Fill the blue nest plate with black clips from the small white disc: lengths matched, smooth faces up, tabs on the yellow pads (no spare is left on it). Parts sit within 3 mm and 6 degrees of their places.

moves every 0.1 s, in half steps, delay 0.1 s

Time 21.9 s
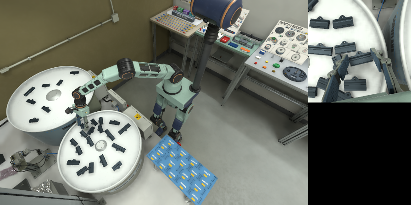C555 R364743376477591466417500555062e460641409

R536462481
R563466468500502500500
R589474454502504500500
R605480445502504498500e577440470
R611488443502504498500e579446472
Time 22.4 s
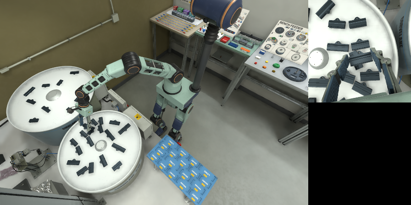C555 R376734369476591466417499556062e470630406

R611492443e577452478
R613494441500504498500e576458482
R613498443500504498500e572464484
R611500443502504498500
R611502443
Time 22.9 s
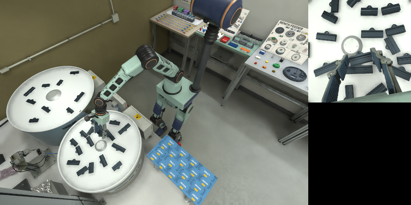C555 R407732354475591467420499560062e491617401

R611504443500504498500
R611504441
R609504443500504500500
R611508443502504500500
R611508443502504500500
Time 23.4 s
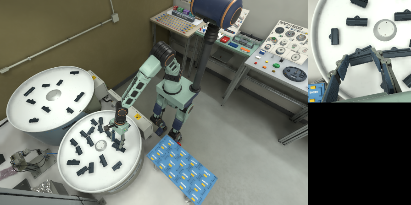C555 R437733338474591468422500563062e510611397

R609508443e581506472
R611510443500504498500e585512472
R613510443500504498500
R611512443500504500500
R611512441500504500500
